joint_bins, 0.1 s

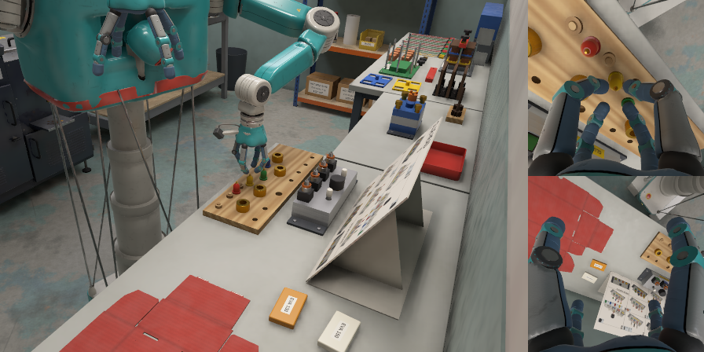R joints 96 60 -63 103 110 -103 -22, 416 -199 1242, 0 0 -100, 0 100 0, 126, tips 0 -73 123, 72 0 123, 0 72 123, -72 0 123. L joints 65 47 -94 121 -119 70 -70, 312 172 872, 1 0 -100, -96 -29 -1, 26, tips 0 20 123, 20 0 123, 0 -20 123, -20 0 123. Torso joints 547. Base. Camera 1009 -571 1434, -57 65 -50, 73 68 6

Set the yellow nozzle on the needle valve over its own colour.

128 128 128 128 128 128 128 255 128 128 128 128 128 128 128 128 128 128 128 128 125 126 126 123 125 125 126 49 128 126 128 126 128 128 128 130 128 130 128 128 128 128 128 128
